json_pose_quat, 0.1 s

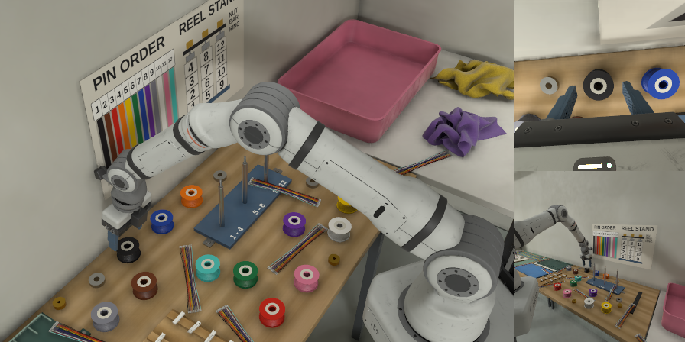R 555 -501 849, 12 -17 -98, -81 -58 0, 70. Base. Camera 627 495 1896, -27 -70 -66, -93 36 1
{"arm": {"position": [0.555, -0.501, 0.849], "rotation": [0.048, 0.885, -0.453, 0.094], "gripper": 0.070}, "base": [0.000, 0.000, 0.000]}

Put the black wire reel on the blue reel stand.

{"arm": {"position": [0.556, -0.500, 0.843]}}
